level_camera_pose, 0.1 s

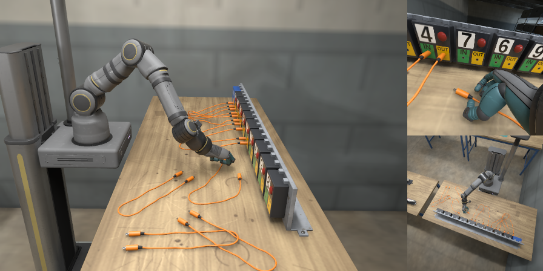R 83 550 1030, 15 82 55, 95 4 -31, 13, tips 14 21 91, 14 56 92, 5 36 62. Base. Camera 1422, 1 40 92, 100 -3 0
R521638508515582555595504469013t500500500i500500500m500500500 B500500500

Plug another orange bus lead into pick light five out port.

R521641509515582555595504469008t501502500i501495500m500500499
